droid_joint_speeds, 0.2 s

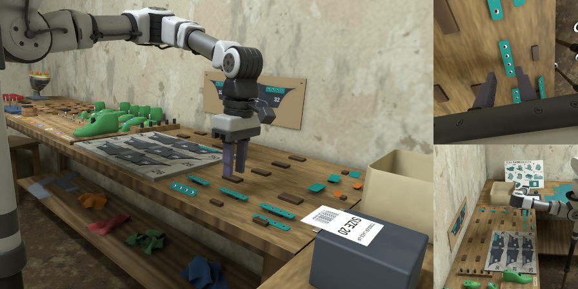R joints 2 101 102 114 85 75 -15, 485 -378 63, 0 1 -100, -99 15 0, 32. Torso joints 636. Base. Camera -92 -689 280, 82 51 -24, 54 -84 6

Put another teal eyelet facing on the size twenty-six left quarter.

[0.11, -0.08, 0.10, -0.04, 0.11, -0.06, -0.08, 0.71, 0.001, 0.000, 0.000, 0.00]
